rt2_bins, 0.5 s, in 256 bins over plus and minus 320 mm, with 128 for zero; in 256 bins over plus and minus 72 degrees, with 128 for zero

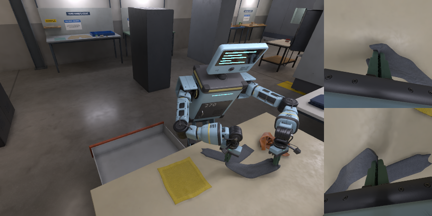R 524 -128 931, 0 1 -100, -74 -68 0, 3. L 608 160 926, 19 4 -98, 18 -98 0, 3. Base. Camera 1110 -700 1756, -81 21 -54, 23 97 2

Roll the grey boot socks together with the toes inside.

0 106 114 129 127 128 142 255 96 118 130 127 134 141 255 128 128 128
